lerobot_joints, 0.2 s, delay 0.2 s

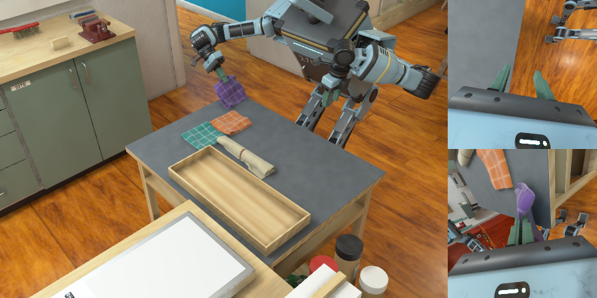R joints 103 53 -56 102 114 -76 46, 523 -170 934, 0 73 -69, 0 -69 -73, 4. L joints 138 68 -76 112 -66 106 -41, 432 330 1011, -1 -17 -99, -100 1 1, 49. Torso joints 307. Base. Camera 1586 1162 1890, -48 -62 -62, -76 65 -6
{"right_j1.pos": 103.0, "right_j2.pos": 52.9, "right_j3.pos": -56.0, "right_j4.pos": 102.0, "right_j5.pos": 114.1, "right_j6.pos": -75.6, "right_j7.pos": 45.5, "right_grip.pos": 3, "left_j1.pos": 138.3, "left_j2.pos": 68.4, "left_j3.pos": -76.0, "left_j4.pos": 111.6, "left_j5.pos": -66.4, "left_j6.pos": 106.2, "left_j7.pos": -40.6, "left_grip.pos": 45, "t1.pos": 307.4, "forward.pos": 0.0, "left.pos": 0.0, "turn_left.pos": 0.0}

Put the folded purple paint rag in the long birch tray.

{"right_j1.pos": 110.5, "right_j2.pos": 49.7, "right_j3.pos": -58.5, "right_j4.pos": 103.1, "right_j5.pos": 108.2, "right_j6.pos": -80.1, "right_j7.pos": 58.2, "right_grip.pos": 5, "left_j1.pos": 138.3, "left_j2.pos": 68.4, "left_j3.pos": -76.0, "left_j4.pos": 111.6, "left_j5.pos": -66.4, "left_j6.pos": 106.2, "left_j7.pos": -40.6, "left_grip.pos": 45, "t1.pos": 307.5, "forward.pos": 0.0, "left.pos": 0.0, "turn_left.pos": 0.0}
